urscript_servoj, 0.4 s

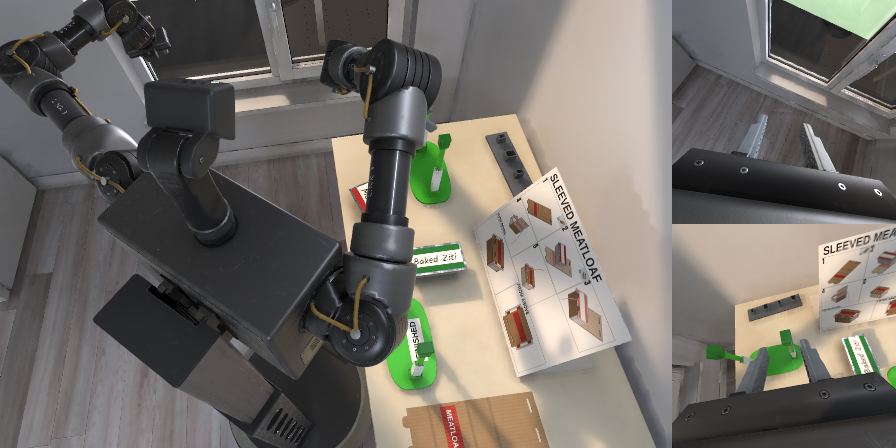R joints 122 -18 -133 81 -77 12 47, 613 -84 345, 45 -50 -74, -75 -66 -1, 43. L joints 136 83 -132 98 -77 -29 -27, 464 714 313, 37 49 -79, 80 -60 0, 46. Torso joints 837. Camera -107 -373 1183, 38 32 -87, 56 -82 -6
servoj([2.1310, -0.3155, -2.3197, 1.4137, -1.3490, 0.2069, 0.8122]) # right
rq_move(154) # right
servoj([2.3694, 1.4502, -2.2982, 1.7136, -1.3406, -0.5044, -0.4773]) # left
rq_move(147) # left
set_torso([0.837])

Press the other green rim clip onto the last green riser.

halt
